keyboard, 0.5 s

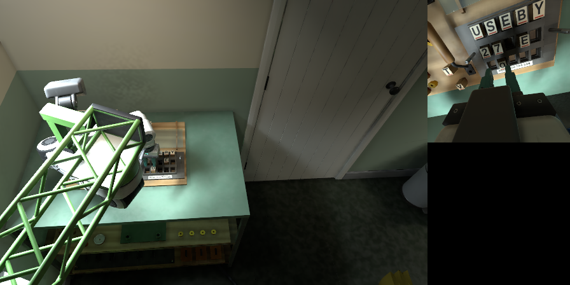R -225 1174 773, 0 100 0, 100 0 -2, 29. Base. Camera 1266, 4 79 61, 100 -6 0

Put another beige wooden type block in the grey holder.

> a88 r19 w31 e43 z4
